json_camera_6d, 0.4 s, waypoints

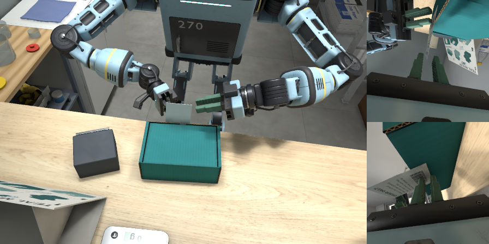R -19 0 915, 49 76 -42, -2 49 87, 12. L 49 -48 826, -96 16 24, -5 74 -67, 21. Base. Camera 765, 3 -65 -76
{"right": {"position": [-0.019, 0.000, 0.915], "rotation": [-0.872, 0.419, -0.253, -0.017, 0.492, 0.871], "gripper": 0.012}, "left": {"position": [0.049, -0.048, 0.826], "rotation": [0.286, 0.654, 0.700, -0.047, 0.739, -0.672], "gripper": 0.021}, "base": [0.000, 0.000, 0.000]}

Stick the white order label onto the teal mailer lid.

{"right": {"position": [-0.020, 0.000, 0.915], "rotation": [-0.872, 0.419, -0.254, -0.017, 0.492, 0.870], "gripper": 0.012}, "left": {"position": [0.020, -0.044, 0.834], "rotation": [0.287, 0.653, 0.701, -0.044, 0.740, -0.672], "gripper": 0.020}, "base": [0.000, 0.000, 0.000]}
